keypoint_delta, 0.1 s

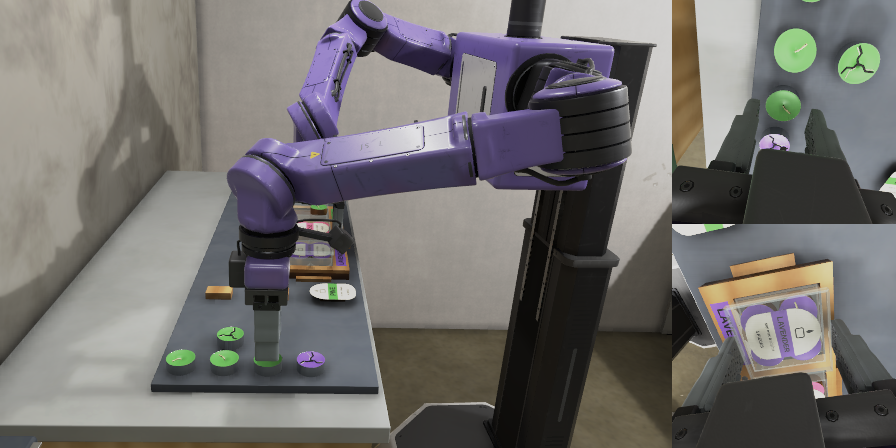R -30 390 946, 0 100 0, -100 0 -4, 84. L -68 398 628, 0 100 0, -5 0 100, 45. Base. Camera 454, 2 36 93, 100 -4 0

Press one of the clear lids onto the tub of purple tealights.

R501503501491500499508500500 L500500500 B500500500
